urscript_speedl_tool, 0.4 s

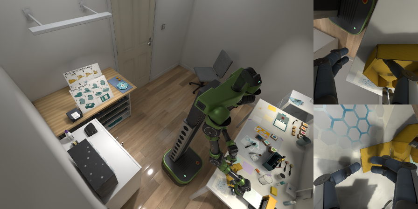R 870 1508 318, 8 89 45, 17 -46 87, 20, tips 0 -20 130, 12 18 130, -12 17 130. L 847 1489 518, -30 94 -15, 88 22 -42, 80, tips 0 49 145, 12 -48 147, -12 -48 147. Base. Camera 2278, 7 76 65, 100 -10 0

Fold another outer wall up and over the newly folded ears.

speedl(in_tool([0.001, 0.016, 0.010, 0.00, 0.00, 0.00]), a=5) # right
rq_move(214) # right
set_thumb([0.000, 0.000, 0.000]) # right
set_index([0.000, 0.000, 0.000]) # right
set_middle([0.000, 0.000, 0.000]) # right
speedl(in_tool([0.001, -0.001, 0.000, 0.00, 0.00, 0.00]), a=5) # left
rq_move(76) # left
set_thumb([0.000, 0.000, 0.000]) # left
set_index([0.000, 0.000, 0.000]) # left
set_middle([0.000, 0.000, 0.000]) # left
set_base([0.000, 0.000, 0.000])
